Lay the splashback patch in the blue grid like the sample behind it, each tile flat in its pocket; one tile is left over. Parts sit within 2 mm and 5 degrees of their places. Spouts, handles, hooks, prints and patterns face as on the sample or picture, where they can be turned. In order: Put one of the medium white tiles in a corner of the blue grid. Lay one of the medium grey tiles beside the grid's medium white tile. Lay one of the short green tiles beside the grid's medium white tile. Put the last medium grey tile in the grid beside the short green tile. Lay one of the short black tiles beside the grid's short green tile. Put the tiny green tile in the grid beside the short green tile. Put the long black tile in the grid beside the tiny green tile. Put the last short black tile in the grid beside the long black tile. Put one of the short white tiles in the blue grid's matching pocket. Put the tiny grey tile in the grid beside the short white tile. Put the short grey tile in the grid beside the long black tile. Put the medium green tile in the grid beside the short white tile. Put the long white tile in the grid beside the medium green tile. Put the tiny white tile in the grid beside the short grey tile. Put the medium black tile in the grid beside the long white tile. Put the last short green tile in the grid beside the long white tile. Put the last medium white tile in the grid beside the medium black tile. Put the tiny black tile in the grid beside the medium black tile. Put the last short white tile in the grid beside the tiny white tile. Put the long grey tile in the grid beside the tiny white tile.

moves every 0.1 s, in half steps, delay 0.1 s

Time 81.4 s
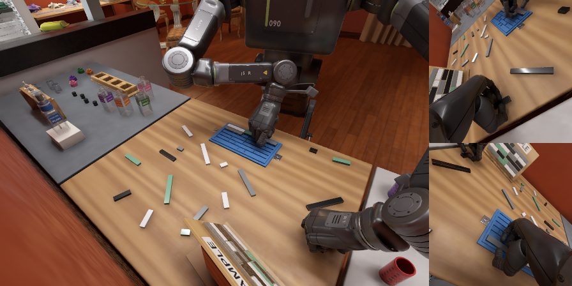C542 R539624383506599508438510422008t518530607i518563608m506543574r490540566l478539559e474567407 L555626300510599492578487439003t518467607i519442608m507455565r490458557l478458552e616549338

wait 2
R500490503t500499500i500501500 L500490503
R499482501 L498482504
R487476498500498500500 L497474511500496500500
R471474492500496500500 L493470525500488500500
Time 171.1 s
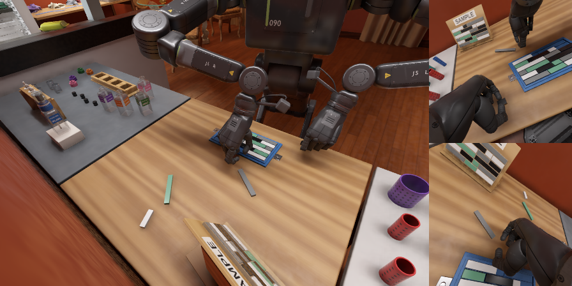C542 R510617356519598505421518441009t518530607i518564608m506544574r490540566l479539560e456543410 L562618371489596525559486580003t518467606i518442608m507455565r490459558l478459553e649548346

R388498429490554498500e488504514 L413494507500500494500
R389498431489552500500e497504506 L415498508500500494500
R391498432487552501500e503504497 L416498507499500496500
R393498432489552502500e513506488 L416498507499500496500
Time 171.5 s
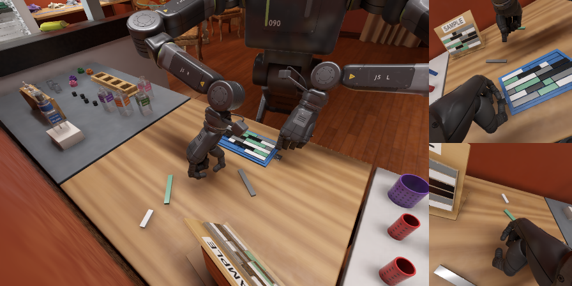C542 R487617341520598490405516473009t518530607i518564608m506544574r490540566l479539560e455544412 L544617372493596526558483580003t518467606i518442608m507455565r490459558l478459553e627552340

R396498433489550502500e523508478 L416496507499500496500
R398502434490550504500 L419496507499500496500
R406506437490546504500 L425500507500500494500
R424510448493538504500 L438504506
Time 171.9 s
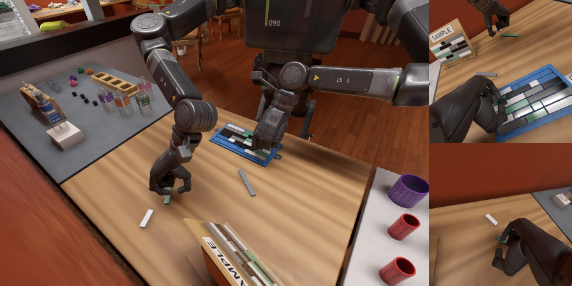C542 R465618327512597478401514508009t518530607i518564608m506544574r490540566l479539560e461546406 L527617373497597525557481580003t518467606i518442608m507455565r490459558l478459553e608554340

R439512458493532504500 L450508505
R461514473496522504500 L469512505499498499500
R478510485497512503500 L481510504
R490506493 L493508501500500500500
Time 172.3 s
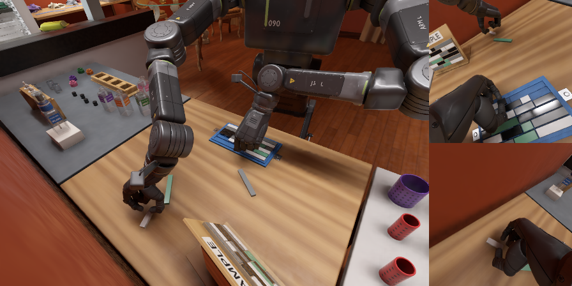C542 R453621319506596473405513527009t518530607i518564608m506544574r490540566l479539560e470549401 L518619374499597525556480580003t518467606i518442608m507455565r490459558l478459553e600557341

R499504499499502501500 L499504501
hold
hold
hold
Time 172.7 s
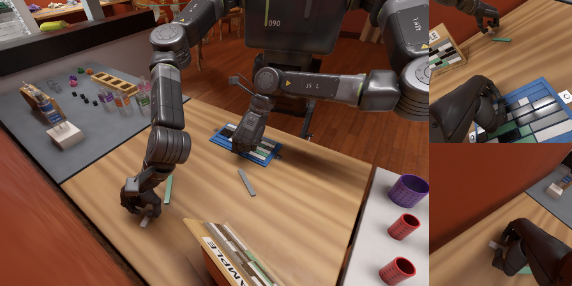C542 R452622318505596472405513528009t518530607i518564608m506544574r490540566l479539560e471550400 L517620374499597526557480580003t518467606i518442608m507455565r490459558l478459553e600557341

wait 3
L503498500
R503496503
hold
hold
